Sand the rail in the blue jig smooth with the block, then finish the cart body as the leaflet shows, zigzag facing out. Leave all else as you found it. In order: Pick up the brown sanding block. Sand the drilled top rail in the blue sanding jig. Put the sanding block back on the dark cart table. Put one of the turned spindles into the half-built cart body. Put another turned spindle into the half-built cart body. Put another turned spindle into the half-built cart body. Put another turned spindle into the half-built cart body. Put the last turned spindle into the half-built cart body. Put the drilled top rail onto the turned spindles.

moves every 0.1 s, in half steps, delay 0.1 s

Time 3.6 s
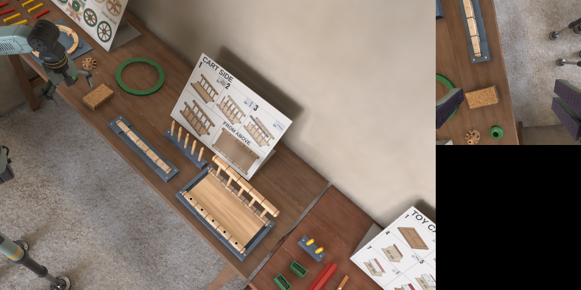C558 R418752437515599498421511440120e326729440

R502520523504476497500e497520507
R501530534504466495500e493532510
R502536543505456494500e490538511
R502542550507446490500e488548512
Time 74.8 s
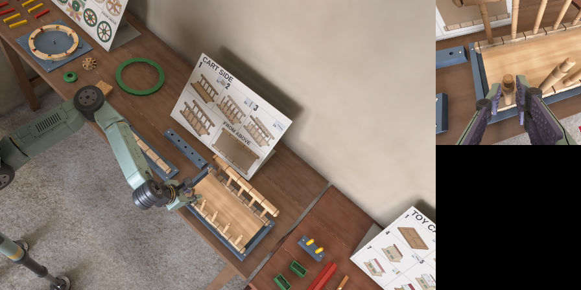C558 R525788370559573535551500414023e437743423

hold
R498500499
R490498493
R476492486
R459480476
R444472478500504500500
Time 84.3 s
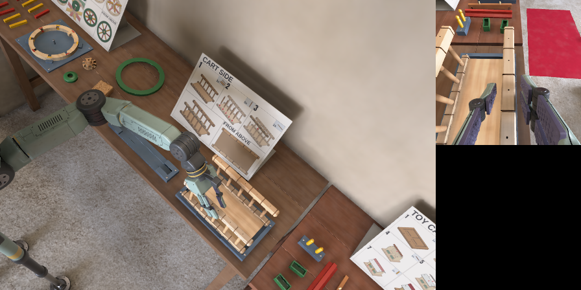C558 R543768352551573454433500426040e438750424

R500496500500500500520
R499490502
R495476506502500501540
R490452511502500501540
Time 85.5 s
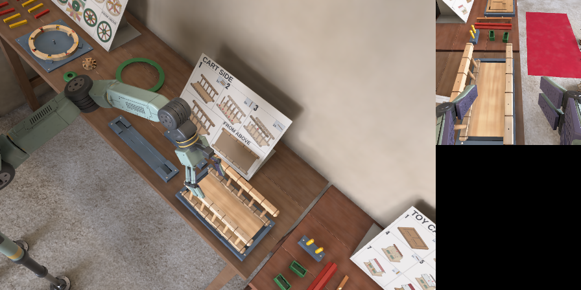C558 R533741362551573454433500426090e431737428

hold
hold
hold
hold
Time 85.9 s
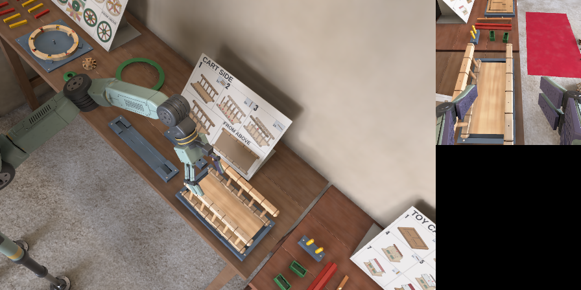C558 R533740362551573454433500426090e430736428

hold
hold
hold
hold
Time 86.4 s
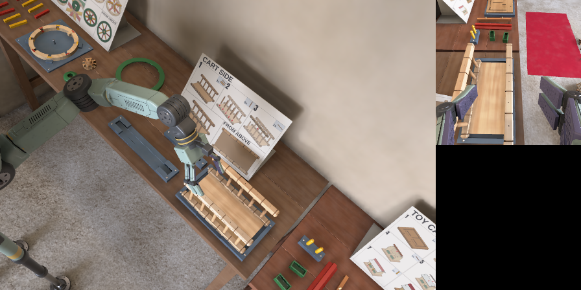C558 R533740362551573454433500426090e430736428

done
